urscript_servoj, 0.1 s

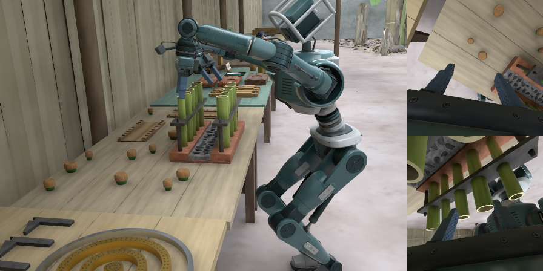R joints 107 41 -91 85 -36 102 -84, 403 -138 1017, -50 41 -76, -67 -75 3, 66. L joints 124 38 -110 47 -72 99 10, 585 379 1074, 18 -2 -98, 3 -100 2, 77. Torso joints 262. Base. Camera 648 1752 1350, -9 -95 -30, -99 11 -5
servoj([1.8742, 0.7179, -1.5878, 1.4819, -0.6333, 1.7855, -1.4601]) # right
rq_move(102) # right
servoj([2.1658, 0.6554, -1.9259, 0.8272, -1.2524, 1.7242, 0.1683]) # left
rq_move(78) # left
set_torso([0.262])
set_base([0.000, 0.000, 0.0000])

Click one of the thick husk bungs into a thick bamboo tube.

set_base([0.001, -0.026, 0.0671])
